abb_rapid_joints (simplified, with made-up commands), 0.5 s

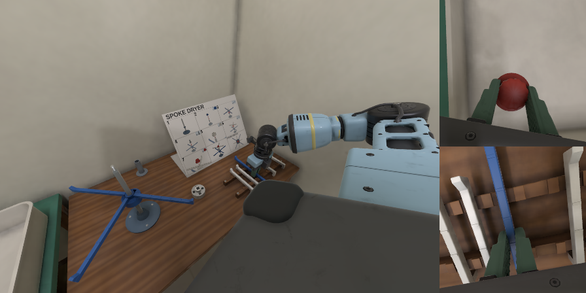R joints 98 97 -92 117 -101 64 33, 350 -517 791, 8 -2 -100, -19 -98 0, 9. L joints 123 74 -93 101 -89 66 0, 554 417 935, 37 -18 -91, -45 -89 -1, 34. Torso joints 382. Base. Head -50 38. Camera 179 -66 1297, 51 -60 -61, -76 -65 0
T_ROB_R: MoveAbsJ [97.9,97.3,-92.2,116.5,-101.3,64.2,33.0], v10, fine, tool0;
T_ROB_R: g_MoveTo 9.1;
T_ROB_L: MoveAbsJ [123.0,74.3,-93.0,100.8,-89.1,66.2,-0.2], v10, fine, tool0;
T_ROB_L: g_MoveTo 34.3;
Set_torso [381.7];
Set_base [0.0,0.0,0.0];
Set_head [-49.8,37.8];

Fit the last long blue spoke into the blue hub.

T_ROB_R: MoveAbsJ [99.5,98.3,-88.4,119.0,-99.7,68.7,35.3], v40, fine, tool0;
T_ROB_R: g_MoveTo 0.0;
T_ROB_L: g_MoveTo 21.9;
